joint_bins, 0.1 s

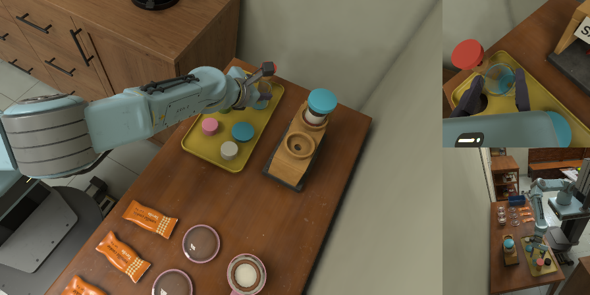R joints -21 71 51 80 -153 29 -89, 567 586 67, 48 71 -51, 84 -55 2, 55. Torso joints 500. Camera 705 91 661, -23 44 -87, 86 51 3

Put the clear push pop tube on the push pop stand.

128 128 128 128 128 128 128 195 128
